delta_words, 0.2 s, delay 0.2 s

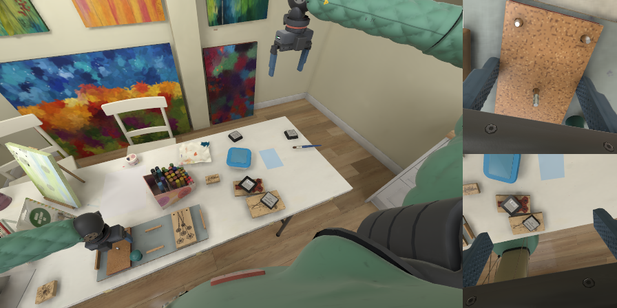R 199 284 649, 0 100 0, 94 0 35, 110. L -465 795 193, 0 100 0, 93 0 36, 84. Base. Camera 833, 0 76 65, 100 0 0

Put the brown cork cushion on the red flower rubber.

R right 0 tipaway 0 L down 4 tipaway 0 close 10 B500500500
